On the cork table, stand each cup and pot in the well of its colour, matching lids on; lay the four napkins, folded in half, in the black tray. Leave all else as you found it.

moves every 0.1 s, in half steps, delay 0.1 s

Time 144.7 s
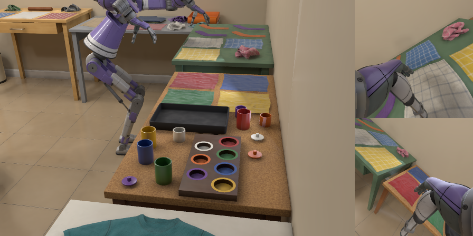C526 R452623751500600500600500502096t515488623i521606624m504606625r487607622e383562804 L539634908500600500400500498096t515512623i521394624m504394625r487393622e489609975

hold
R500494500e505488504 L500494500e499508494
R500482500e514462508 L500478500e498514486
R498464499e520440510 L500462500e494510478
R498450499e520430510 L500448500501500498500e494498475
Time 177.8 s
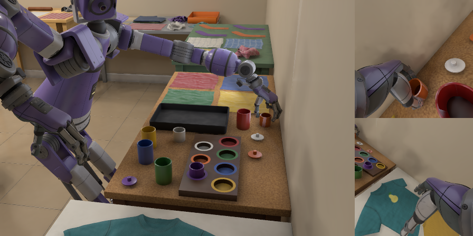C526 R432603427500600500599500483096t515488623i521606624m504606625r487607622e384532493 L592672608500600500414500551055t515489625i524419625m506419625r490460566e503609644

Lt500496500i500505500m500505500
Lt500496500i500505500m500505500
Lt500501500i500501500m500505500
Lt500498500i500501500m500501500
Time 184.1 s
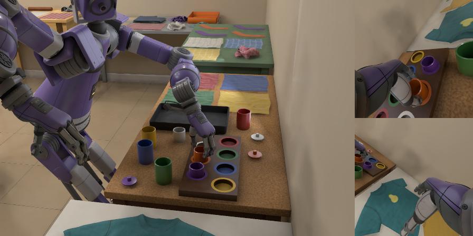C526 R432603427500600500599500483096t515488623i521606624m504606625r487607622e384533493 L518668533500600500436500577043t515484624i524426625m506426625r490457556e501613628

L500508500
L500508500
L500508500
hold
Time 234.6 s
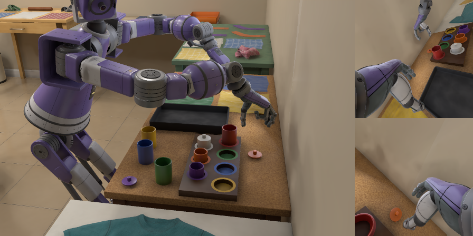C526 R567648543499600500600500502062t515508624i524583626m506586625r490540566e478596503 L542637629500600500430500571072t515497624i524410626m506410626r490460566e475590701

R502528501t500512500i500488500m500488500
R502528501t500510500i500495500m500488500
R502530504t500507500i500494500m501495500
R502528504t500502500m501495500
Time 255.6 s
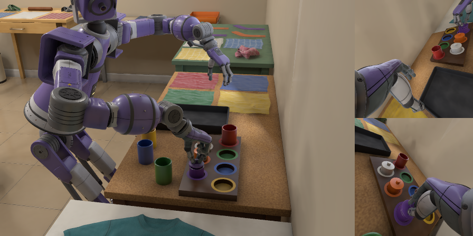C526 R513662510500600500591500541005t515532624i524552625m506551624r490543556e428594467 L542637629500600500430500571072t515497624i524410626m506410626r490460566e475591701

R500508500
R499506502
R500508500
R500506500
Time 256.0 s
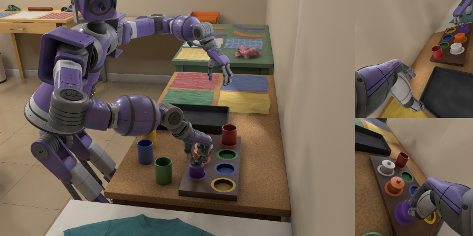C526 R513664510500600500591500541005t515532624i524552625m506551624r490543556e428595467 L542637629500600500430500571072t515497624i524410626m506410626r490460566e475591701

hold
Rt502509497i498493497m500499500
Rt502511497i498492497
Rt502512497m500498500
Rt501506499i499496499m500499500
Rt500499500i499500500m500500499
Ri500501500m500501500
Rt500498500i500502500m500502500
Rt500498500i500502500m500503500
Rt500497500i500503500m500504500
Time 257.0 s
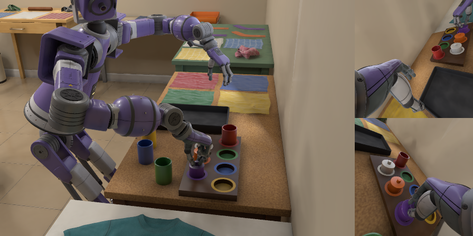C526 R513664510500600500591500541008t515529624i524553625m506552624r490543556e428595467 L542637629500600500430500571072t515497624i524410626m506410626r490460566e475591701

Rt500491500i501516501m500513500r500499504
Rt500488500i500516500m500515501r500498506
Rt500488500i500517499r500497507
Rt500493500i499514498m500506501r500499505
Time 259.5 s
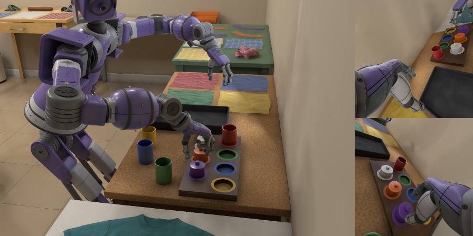C526 R512655511500600500591500541060t515510625i524586626m506584626r490541563e426592466 L542637629500600500430500571072t515497624i524410626m506410626r490460566e475591701

R442484497500488500500
R438492499500488500500
R437496498500488500500
R437498498500488500500
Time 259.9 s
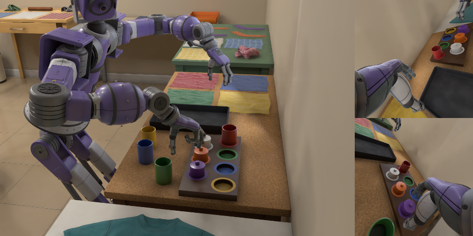C526 R502650510501600499588500547074t515503625i523591625m506592625r490540566e415590465 L542637629500600500430500571072t515497624i524410626m506410626r490460566e475591701

R438498496502490501500
R444498498502490501500
R457498498499492502500
R468500499499494502500
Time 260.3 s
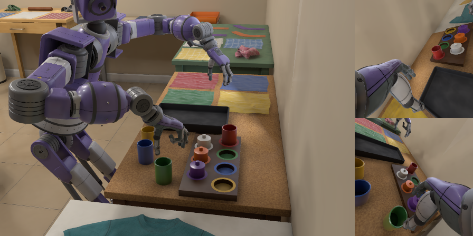C526 R489649510501600500584499554074t515502625i523591625m506592625r490540566e403587465 L542637629500600500430500571072t515497624i524410626m506410626r490460566e475591701

R483500500
R493500500
hold
R500500500
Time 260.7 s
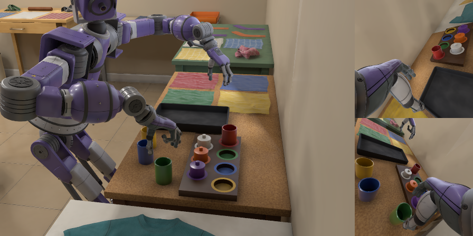C526 R485649509500600499583500556074t515502625i523591625m506592625r490540566e399586466 L542637629500600500430500571072t515497624i524410626m506410626r490460566e475591701

hold
R500504500i500499500m500499500
R500514500t500505500i500497500m500497500r500500499
R500526500t500499500i500499500m500499500r500501500
R500536500t500504500i500497500m500497500r500500499
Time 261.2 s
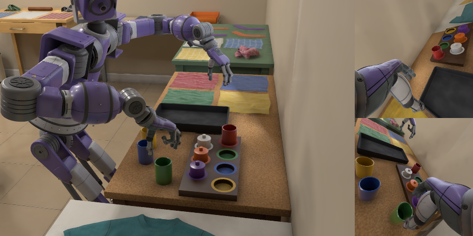C526 R485651509500600499583500556070t515504625i523589625m506590625r490540566e400586466 L542637629500600500430500571072t515497624i524410626m506410626r490460566e475591701

R500546500t500499499i500501500m500501500r500500501
R500550500
R500552500t500498500
R500550500
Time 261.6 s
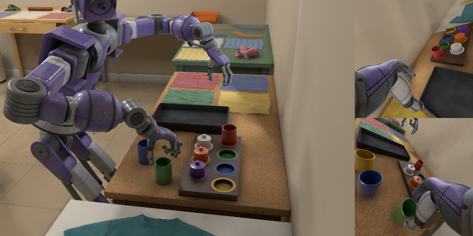C526 R485660509500600499583500556071t515504624i523589625m506590625r490540566e402587465 L542637629500600500430500571072t515497624i524410626m506410626r490460566e475591701

R502540501
R500528500
R500518500
hold
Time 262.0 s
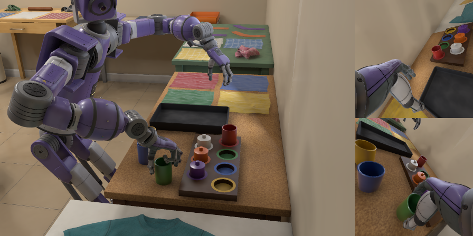C526 R485668509500600499583500556072t515503625i523590625m506591625r490540567e405589465 L542637629500600500430500571072t515497624i524410626m506410626r490460566e475591701

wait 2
Rt500504500i500495500m500495500
hold
Rt500504500i500495500m500495500
Rt500504500i500495500m500495500
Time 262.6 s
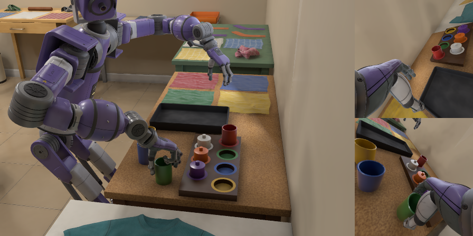C526 R485669510500600499583500556066t515506625i523586625m506587625r490540567e405589465 L542637629500600500430500571072t515497624i524410626m506410626r490460566e475591701

Rt500504500i500495500m500495500
Ri500495500m500495500
Rt500504500i500495500m500495500
Rt500499500i500495500m500495500
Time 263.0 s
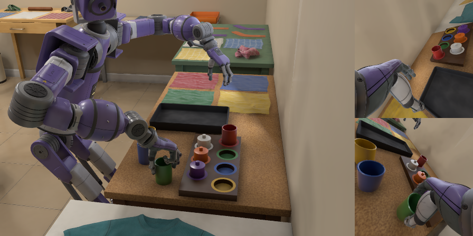C526 R485669509500600499583500556056t515510625i523580625m506581625r490540567e405589465 L542637629500600500430500571072t515497624i524410626m506410626r490460566e475591701

Ri501500500m500495500
Rt500503500i500499500m500499500r500500499
Rt500511499i500497499m500499499r500500498
Rt501518498i499493499m500496499r500500497
Rt501517498i499493499m500494499r500500497
R500500500t501517498i499490499m500491498r500500497
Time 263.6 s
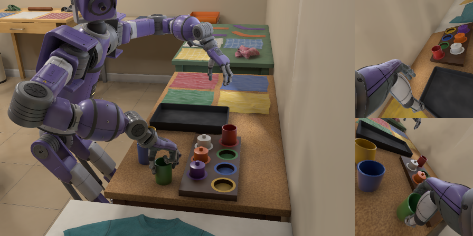C526 R485669509500600499583500556052t515512624i524578625m506578625r490540565e405589465 L542637629500600500430500571072t515497624i524410626m506410626r490460566e475591701

Rr500500497
Rr500500497
Rr500500497
R500494500
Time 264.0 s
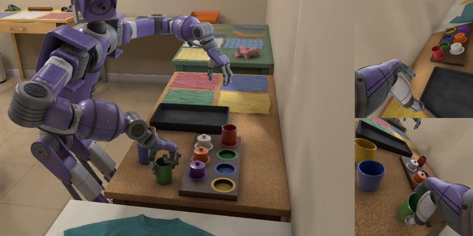C526 R485669509500600499583500556051t515512624i524578625m506578625r490540560e405589465 L542637629500600500430500571072t515497624i524410626m506410626r490460566e475591701

R503486500r500501497
R504468501
R506452499500502500500
R507440500r500501499
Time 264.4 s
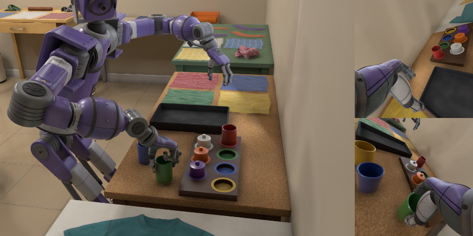C526 R485666509500600499583500556051t515512624i524578625m506578625r490541557e405589465 L542637629500600500430500571072t515497624i524410626m506410626r490460566e475591701

R507432500500504500500
R515432506500506500500
R529440511500510500500r500501499
R546456522501514498500
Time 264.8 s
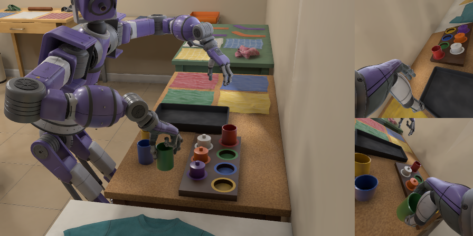C526 R487653510500600499584500554051t515512624i524578625m506578625r490542557e402587465 L542637629500600500430500571072t515497624i524410626m506410626r490460566e475591701

R561478533501518498500e568512496
R570492540500520500500e586510499
R575496541500522500500e589512504
R573500539500522500500e590512510
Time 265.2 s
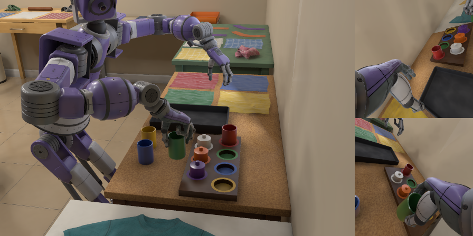C526 R501647517500600500591500542051t515512624i524578625m506578625r490543556e420589465 L542637629500600500430500571072t515497624i524410626m506410626r490460566e475590701

R572502541500522500500e586518514
R572500541498522499500e589516521
R572496541501522498500e585510526
R573500542501522498500
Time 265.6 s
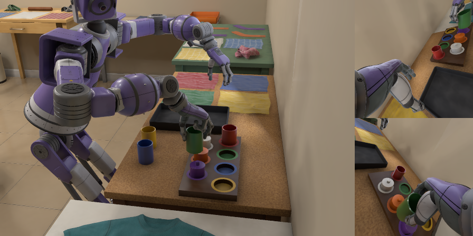C526 R513647524500600500596500529051t515512624i524578625m506578625r490543556e433592468 L542637629500600500430500571072t515497624i524410626m506410626r490460566e475590701

R572498541501522498500
R570498540498522499500
R570500540498522499500
R569502539500520500500
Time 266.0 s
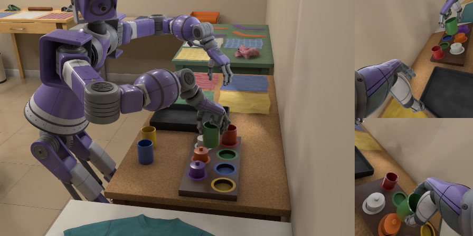C526 R528647532500600500599500513051t515512624i524578625m506578625r490543556e451594475 L542637629500600500430500571072t515497624i524410626m506410626r490460566e475591701

R559506534501520498500
R542514524500514497500
R526524515498508499500
R514532505
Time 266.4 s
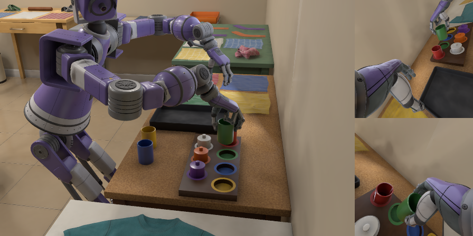C526 R541649540500600500600500499051t515512624i524578625m506578625r490543556e464597486 L542637629500600500430500571072t515497624i524410626m506410626r490460566e475591701

R506536502
R502536501e499512504
R499538502e498512503
R500534500e499514504
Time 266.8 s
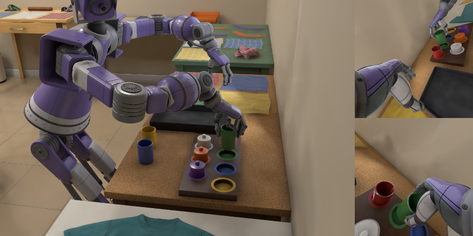C526 R543656540500600499600500499051t515512624i524578625m506578625r490543556e465599487 L542637629500600500430500571072t515497624i524410626m506410626r490460566e475591701

R498530499e499514502
R500516500
R500508500
hold
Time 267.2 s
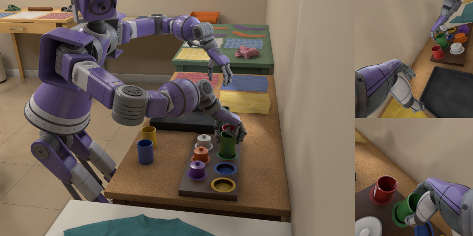C526 R543662540500600499600500499051t515512624i524578625m506578625r490543556e465602487 L542637629500600500430500571072t515497624i524410626m506410626r490460566e475590701

hold
hold
R497500500
hold
R498502499
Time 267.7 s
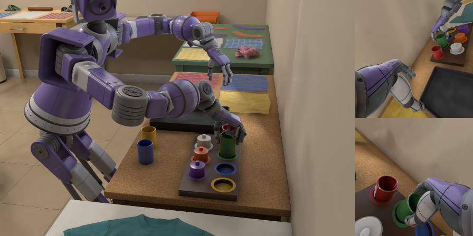C526 R542662540500600499600500499051t515512624i524578625m506578625r490543556e465602487 L542637629500600500430500571072t515497624i524410626m506410626r490460566e475590701

R498504499
R500506500
R500508500
R500506500
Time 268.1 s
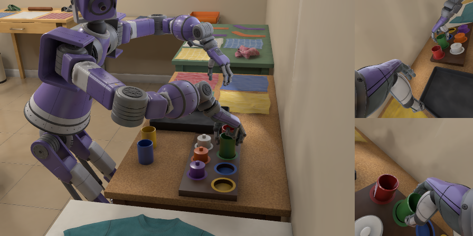C526 R542663540500600499600500499051t515512624i524578625m506578625r490543556e464603487 L542637629500600500430500571072t515497624i524410626m506410626r490460566e475590701

R500506500
hold
hold
hold
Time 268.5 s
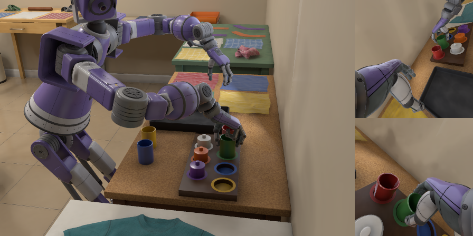C526 R542664540500600499600500499051t515512624i524578625m506578625r490543556e464603488 L542637629500600500430500571072t515497624i524410626m506410626r490460566e475590701

R500502500
R500506500
R500508500
R500508500
R500508500
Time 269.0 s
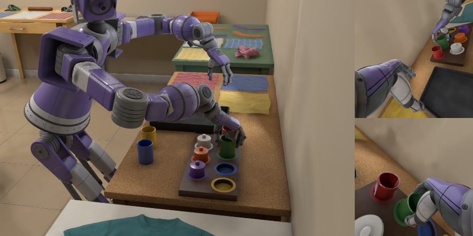C526 R542665540500600499600500499051t515512624i524578625m506578625r490543556e464604488 L542637629500600500430500571072t515497624i524410626m506410626r490460566e475590701

R500508500
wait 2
R498500499
hold
Rt501513499i499493499m500494499
Rt500504500i500498500m500498500
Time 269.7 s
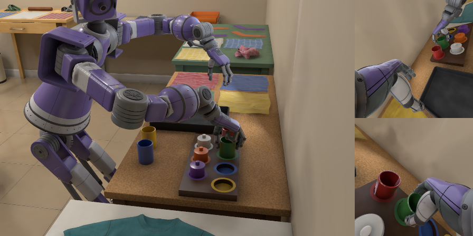C526 R542667540500600499600500499052t515511624i524578625m506578625r490543556e464605488 L542637629500600500430500571072t515497624i524410626m506410626r490460566e475590701

Rt500499500i500501500m500501500
Rt500499500i500501500m500501500
R500502500t500498500i500502500m500502500
Rt500498500i500502500m500502500
Rt500495500i500507500m500507500r500499502
Rt500493500i500510500m500510500r500499505
Rt500495500r500499505
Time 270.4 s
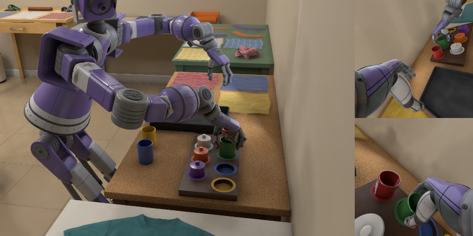C526 R542667540500600499600500499059t515508624i524582625m506582625r490543556e464605488 L542637629500600500430500571072t515497624i524410626m506410626r490460566e475590701

Rr500499505
Rr500499505
Rr500499505
hold
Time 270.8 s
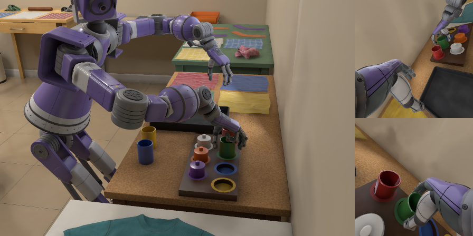C526 R542667540500600499600500499072t515503624i524590625m506590625r490541563e464605488 L542637629500600500430500571072t515497624i524410626m506410626r490460566e475590701

hold
R500490500i500501500m500501500
R500478500
R500460500
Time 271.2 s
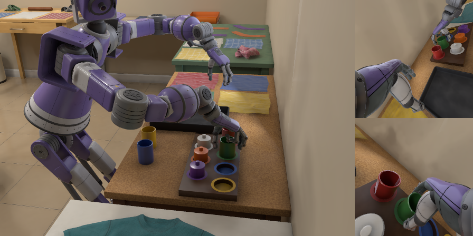C526 R542666540500600499600500499072t515503624i524590625m506590625r490540566e464604488 L542637629500600500430500571072t515497624i524410626m506410626r490460566e475590701

R497448500
R490446500500498500500e495470486
R480452500500494500500e489470482
R468464499500484500500
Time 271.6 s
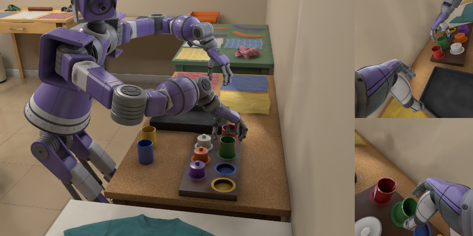C526 R541657540500600499600500499073t515503624i524591625m506591625r490540566e464600486 L542637629500600500430500571072t515497624i524410626m506410626r490460566e475590701

R460478497500474500500
R448492496502466501500
R441498496502464501500
R437502498499466502500
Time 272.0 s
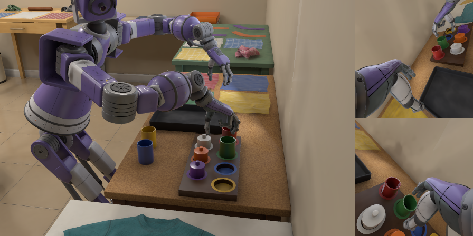C526 R533652540501600500599499516073t515503624i524591625m506591625r490540566e458597480 L542637629500600500430500571072t515497624i524410626m506410626r490460566e475591701

R437502498499466502500
R438502496500466500500
R438500496502464501500
R437500498500464503500e454482475
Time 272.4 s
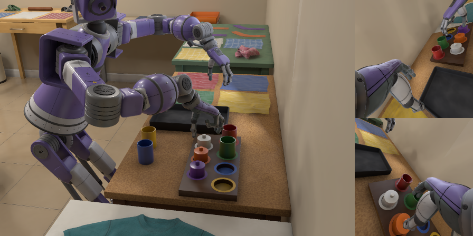C526 R521652539501600499592499539073t515503624i524591625m506591625r490540566e447596474 L542637629500600500430500571072t515497624i524410626m506410626r490460566e475591701

R438500496499466502500
R438500496500466500500
R437502498502464501500
R438502496500466503500
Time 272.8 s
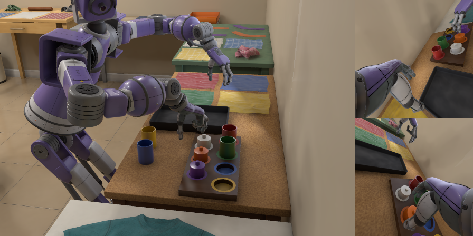C526 R507652538501600499579500561073t515503624i524591625m506591625r490540566e437593469 L542637629500600500430500571072t515497624i524410626m506410626r490460566e475591701

R438502496499466502500
R437500498500464500500
R437502501500464500500
R432504504499464502500
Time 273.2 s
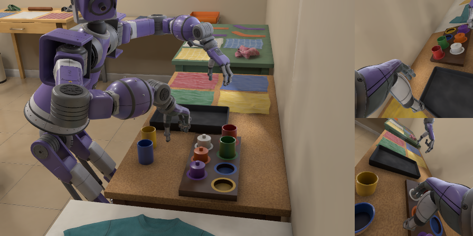C526 R494652538501600500561500579073t515503624i524591625m506591625r490540566e428592467 L542637629500600500430500571072t515497624i524410626m506410626r490460566e475591701

R425506507499466502500
R424508508500466503500
R428508509502468501500
R438508509500472500500
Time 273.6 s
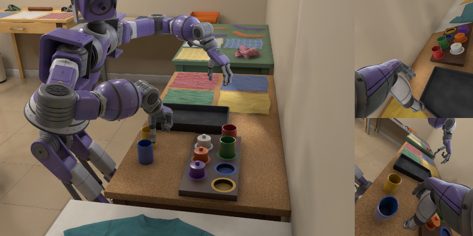C526 R478653539501600500538500593073t515503624i524591625m506591625r490540566e418591465 L542637629500600500430500571072t515497624i524410626m506410626r490460566e475591701

R450506507499478502500
R465504504499484502500
R478504503500490500500
R489502502500494500500
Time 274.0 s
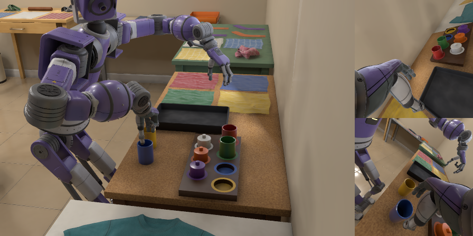C526 R469654540501600500524500597073t515503624i524591625m506591625r490540566e415591465 L542637629500600500430500571072t515497624i524410626m506410626r490460566e475591701

hold
hold
hold
R500508500i500499500
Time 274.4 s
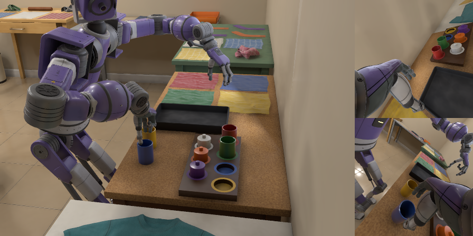C526 R467654541501600500522500598073t515503624i524591625m506591625r490540566e414591465 L542637629500600500430500571072t515497624i524410626m506410626r490460566e475591701

R500520500
R500534500
R499544502
R499548502
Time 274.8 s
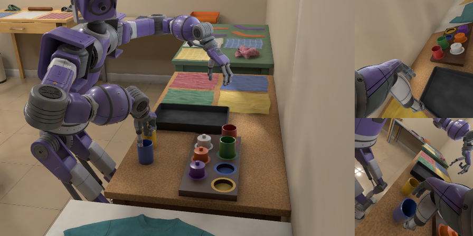C526 R467659541501600499522500598073t515503624i524590625m506591625r490540566e415592465 L542637629500600500430500571072t515497624i524410626m506410626r490460566e475591701

R500546500e516506502
R500536500e513506502
R500524500500500500500e507504500
R497512500
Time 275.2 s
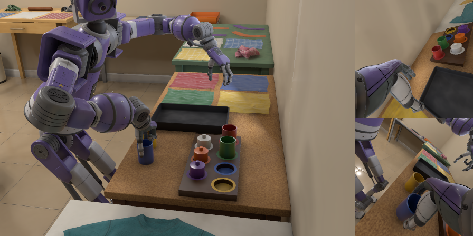C526 R467668541500600500522500598073t515503624i524590625m506591625r490540566e418594466 L542637629500600500430500571072t515497624i524410626m506410626r490460566e475590701

hold
R500500500
Rt500503500i500497500m500497500
Rt500505500i500495500m500495500
Rt500505500i500495500m500495500
